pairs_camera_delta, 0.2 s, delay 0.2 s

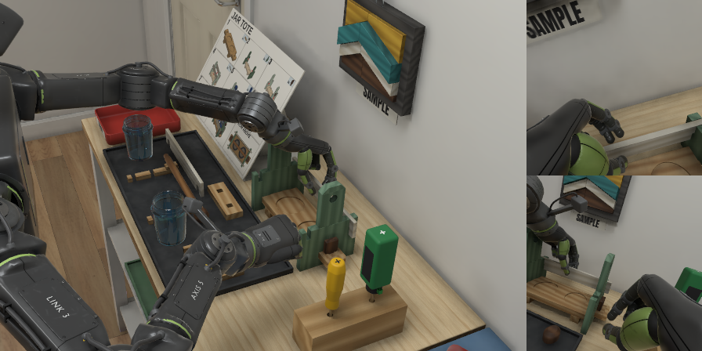R 28 127 1186, 16 37 91, 83 -55 8, 0, tips 15 37 124, 16 57 125, 6 43 74, -10 40 66, -21 39 60. L 122 22 1402, 20 93 31, -83 33 -45, 23, tips 14 -27 124, 25 -65 126, 6 -65 125, -10 -41 58, -22 -40 52. Base. Camera 916, 2 -82 -57

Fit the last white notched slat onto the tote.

R: thumb thumb_x=+0 thumb_y=-1 thumb_z=+0 index index_x=+0 index_y=+0 index_z=+0 middle middle_x=-1 middle_y=+0 middle_z=+0 ring ring_x=+0 ring_y=+0 ring_z=+0 little little_x=+0 little_y=+0 little_z=+0 | L: grip=+2 thumb thumb_x=+1 thumb_y=+0 thumb_z=+0 index index_x=-1 index_y=-2 index_z=+0 middle middle_x=+0 middle_y=-2 middle_z=+0 ring ring_x=+0 ring_y=+1 ring_z=+6 little little_x=+0 little_y=+1 little_z=+5 | base forward=+0 left=+0 turn_left=+0.0
